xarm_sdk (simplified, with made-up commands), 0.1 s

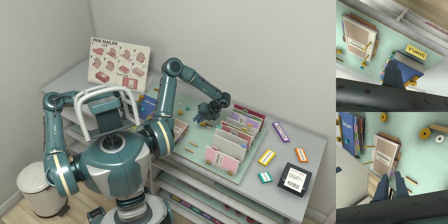R 158 -494 142, 40 42 -82, -36 -75 -56, 16. L 332 -222 147, 9 -41 -91, 76 62 -20, 0. Base. Camera -722 157 1233, 64 -34 -69, -47 -88 1
right.set_servo_cartesian([158.4, -493.5, 142.1, -145.7, -8.6, -31.6])
right.set_gripper_position(126)
left.set_servo_cartesian([331.8, -222.0, 146.7, -167.5, 21.7, 133.6])
left.set_gripper_position(0)
base.move(0.0, 0.0, 0.0)

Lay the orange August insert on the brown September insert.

right.set_servo_cartesian([145.6, -516.9, 158.9, -150.9, -10.0, -22.8])
base.move(-0.1, 0.1, 0.0)
